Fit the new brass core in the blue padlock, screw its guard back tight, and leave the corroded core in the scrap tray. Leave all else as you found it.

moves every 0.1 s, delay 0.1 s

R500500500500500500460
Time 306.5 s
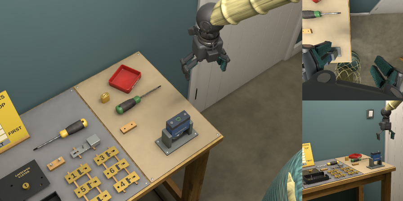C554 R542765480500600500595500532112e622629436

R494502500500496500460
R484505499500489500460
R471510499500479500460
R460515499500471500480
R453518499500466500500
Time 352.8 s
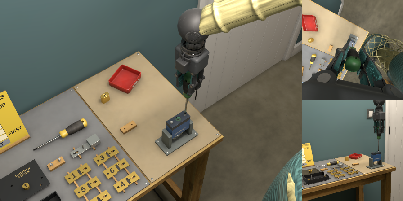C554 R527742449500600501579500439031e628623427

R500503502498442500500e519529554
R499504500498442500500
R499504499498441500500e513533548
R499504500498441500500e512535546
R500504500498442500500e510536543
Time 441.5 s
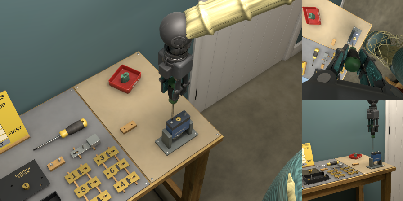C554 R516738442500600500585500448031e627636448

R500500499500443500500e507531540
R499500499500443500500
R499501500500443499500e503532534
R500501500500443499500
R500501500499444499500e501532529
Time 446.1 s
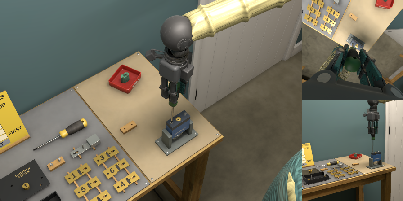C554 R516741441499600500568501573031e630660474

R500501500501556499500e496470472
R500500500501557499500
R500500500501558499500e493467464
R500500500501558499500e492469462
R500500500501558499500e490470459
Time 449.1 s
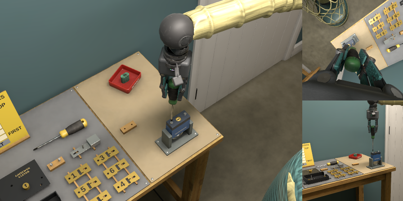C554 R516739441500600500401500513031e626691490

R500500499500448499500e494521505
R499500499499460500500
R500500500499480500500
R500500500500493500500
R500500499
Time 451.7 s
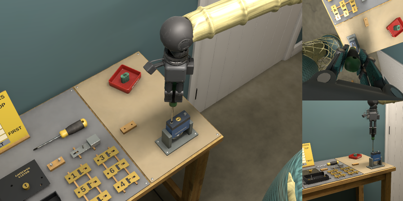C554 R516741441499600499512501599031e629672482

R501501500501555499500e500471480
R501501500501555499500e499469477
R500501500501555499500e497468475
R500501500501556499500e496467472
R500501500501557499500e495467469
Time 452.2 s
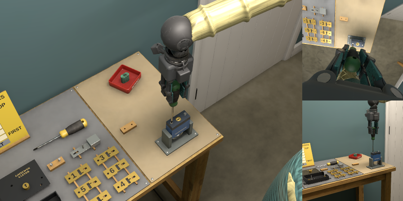C554 R516742441499600499592501539031e630657471

R500501500501558499500
R500500500501558499500e492467463
R500500500501558499500
R500500500501556499500e490471459
R501496500501540499500
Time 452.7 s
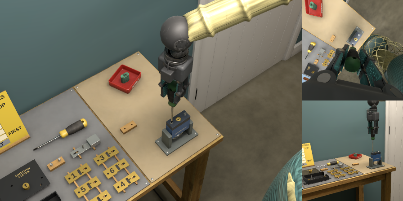C554 R516742441499600499576500435031e627639452

R501491500
R501491500500486499500e504504509
R500496500500459500500e508520531
R499500501499446500500e508529540
R499501501499443500500e506532539
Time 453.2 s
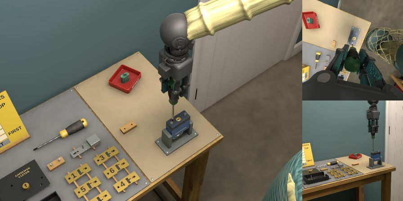C554 R516739441500600500579500439031e628641455

R499500500500443500500e504532536
R500500499500443500500e503532532
R500500499500443499500e501532529
R500501500500444499500
R499500500499446500500e500530524
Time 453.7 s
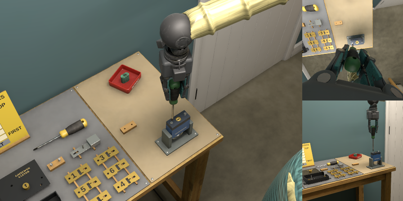C554 R516739441500600500591500542031e630658472

R499500499499446500500e499532523
R500501500500445500500e497530520
R500501499500445499500e497529518
R500500499500446499500
R499500499500447500500e496527514
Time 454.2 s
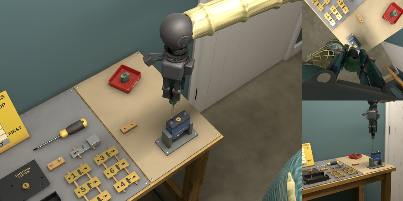C554 R516739442500600500519500598031e629671481

R499499499499448500500
R500500500499448499500e496526512
R500500500500448500500e495526511
R500501499500448500500e495524509
R500500499500448500500e495523508
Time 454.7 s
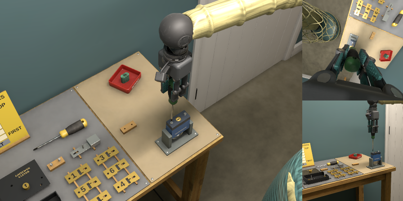C554 R516739442500600500428500569031e627686488

R500500500500448500500e495522507
R500500500500448499500e494521506
R499500499500448499500e493520505
R499500499499448500500e494520505
R500500500499457500500
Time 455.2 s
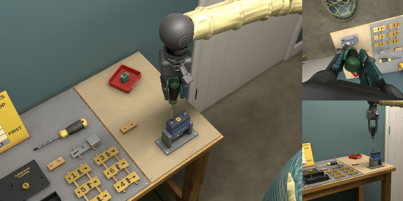C554 R516739442500600500403500477031e624698492

R501500500500476500500e500501500
R500500499500491500500
R500500499500497500500e501495499
hold
R500499500
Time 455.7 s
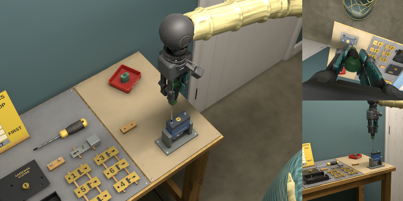C554 R516739442500600500421500438031e624700492

hold
hold
R500505499
R500510499500504500500
R500507500500522500500e502496499
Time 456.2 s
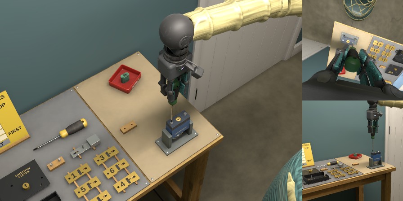C554 R516741442500600500421500439031e624700492

R501502500500541500500e505487497
R501502500501549500500e504483495
R500502499501551499500
R500502500500552499500e503477492
R500502500500553499500e503480493
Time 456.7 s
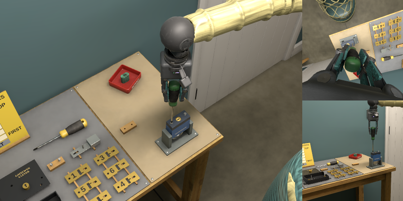C554 R516741441499600500401499515031e626690490

R500502500500553500500e502478491
R500501500501553499500e503476490
R500501500501554499500e502476489
R500501500500554499500
R501501501500553499500e502473486
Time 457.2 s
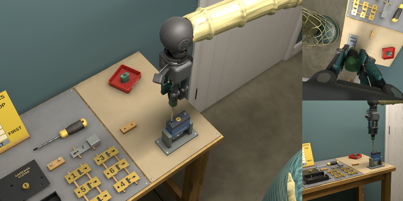C554 R516742441499600500461500592031e628677484

R501501500501553499500e501474485
R500501500501554499500e501472483
R500501500500553499500
R500501500501537499500e500480486
R500501500501516499500
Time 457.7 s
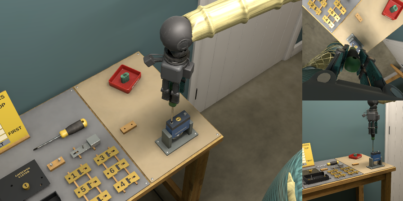C554 R516742441499600499547501588031e630665477

hold
hold
R501501500501524499500
R500501500501545499500e498474480
R500501499501535499500
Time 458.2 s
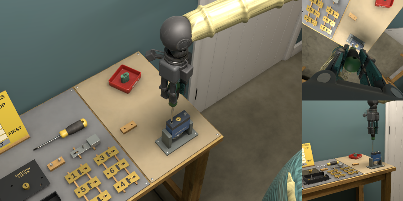C554 R516742442499600499575501566031e630659472

R500501500
hold
hold
R501499500500497499500
R500497500501493499500
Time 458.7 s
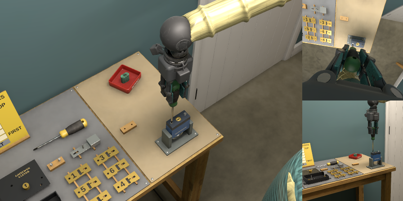C554 R516742441499600499586501551031e630657471

R500492500500494499500
R501488500500495499500
R501491501500489500500e503505505
R502496502500480500500e503513511
R504500504500467500500e504520516
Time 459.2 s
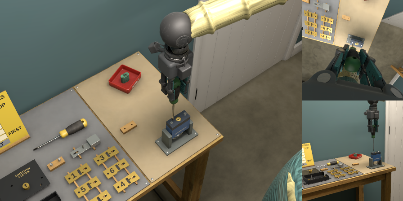C554 R516738442500600500576500565031e631659473

R506500504500455500500e505525520
R507499504500449500500e505528521
R507499504500447499500e505528520
R506501504500446499500e503528518
R506500505499446500500e504528516
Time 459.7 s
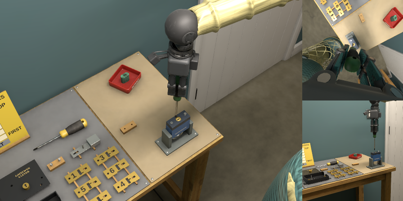C554 R520738444500600500507500600031e633671482

R506500505499448500500e504527515
R507499504500449500500e503525513
R506500504500449499500e502524512
R506500504500449499500e502524511
R506499505500449500500e503523510
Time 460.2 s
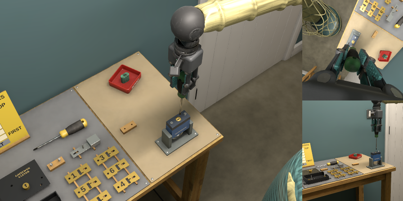C554 R523738447500600500419500559031e635685490

R507499504500449500500e503522509
R506500504500449499500e501522508
R505501503499449499500e500521507
R503501503499457500500e504506503
R503502502500469500500e506492499
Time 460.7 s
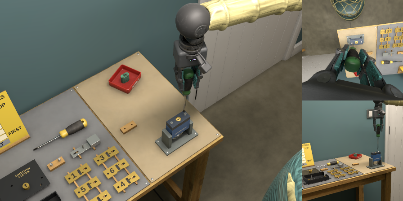C554 R526737449500600500406500466031e636698495

R502501499500483500500
R500500499500493500500
hold
hold
hold
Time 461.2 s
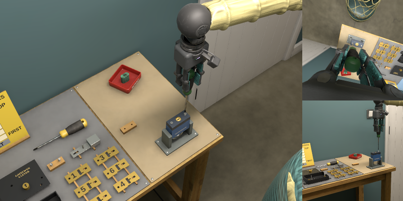C554 R527738450500600500421500439031e638696495

hold
R500502500
R501505501
R501507501
R500508500500503500500
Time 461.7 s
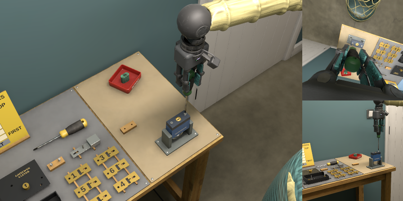C554 R527740450500600500421500439031e638697495

R500505499500522500500e502494498
R500502499501542500500e503485495
R500502500500551500500
R500502500500553500500e504478492
R500502500501553500500e503479492
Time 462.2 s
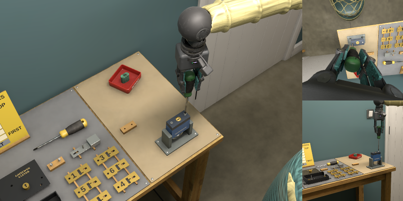C554 R527741450500600500401500487031e640691493

R499502500501553499500
R499502500501553499500e502475489
R500502500501553499500
R500502501501553500500e502475488
R500502501501553499500
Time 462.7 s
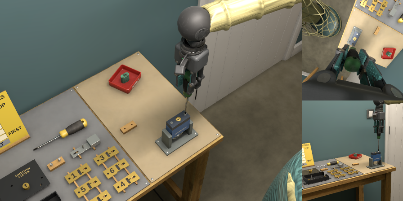C554 R527741450499600499436500577031e642678488

R500502500501553499500e500474485
R500502500501554499500
R501502500501554499500e499471481
R501502500501555499500e498472480
R500501500501555499500
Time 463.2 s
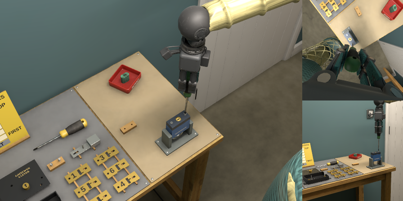C554 R527741450499600499543501590031e643661477

R500501500501556498500e494468474
R500501500501557498500
R501501500501558499500e492467468
R501501500501558499500
R500501500501557498500e488468463
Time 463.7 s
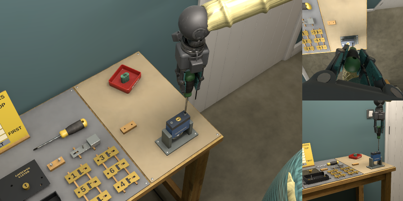C554 R527741450498600499600502504031e641643461

R500500500501557498500e486470461
R500500500501558498500e485470457
R501500500501556499500
R501496500501538499500e489479467
R500491499e497491487
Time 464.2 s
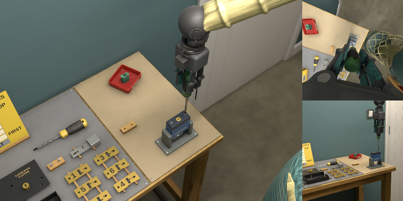C554 R527741450499600499553500415031e635629441

R500491500500483499500e506506511
R500496500500457500500e512520532
R501500501500445500500e513527542
R500501501499443500500
R499501500499443499500e509532539
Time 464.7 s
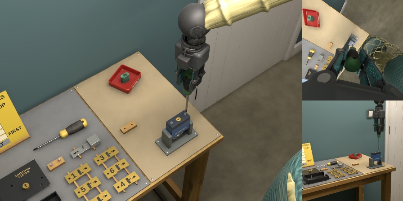C554 R527739450500600500591500459031e640639456

R499500499500443499500e507534537
R500501499500443500500
R500501500499443500500e505531530
R500500499499443500500e503533529
R499500500500444500500e501532525
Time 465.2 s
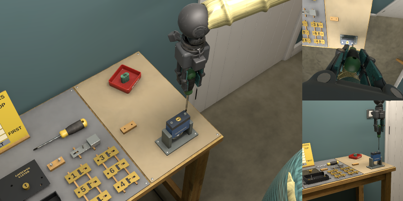C554 R527739450500600500585500553031e642653471

R500501500500445500500e499530522
R500500499500446499500e499529520
R500500499500446499500
R500501500500445500500e498529517
R500500500499446500500
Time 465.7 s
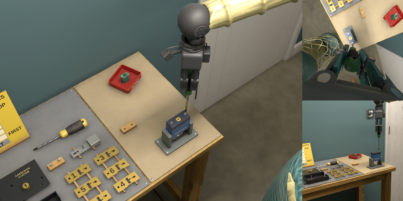C554 R527739450500600500485500599031e642672485

R500500500499447499500e496527514
R499500499500448500500e495527513
R499501499500448500500e496525511
R500500499500448500500e496523510
R500500499500448500500e495523509
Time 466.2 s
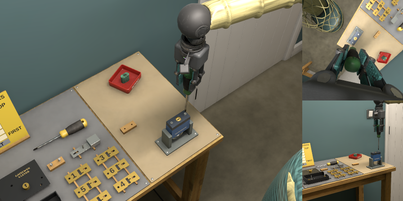C554 R527739450500600500413500549031e641684490

R500500499500448499500e495522508
R499501500499448499500
R499500500499449500500e495522507
R500500499500462500500
R500500500500481500500
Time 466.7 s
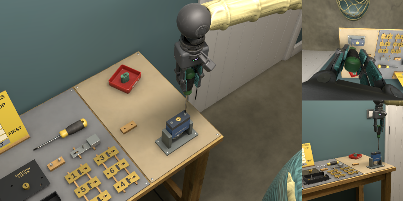C554 R527739450500600500411500454031e638696495

R500499499500493500500
hold
hold
R500505500
R500509499500504500500
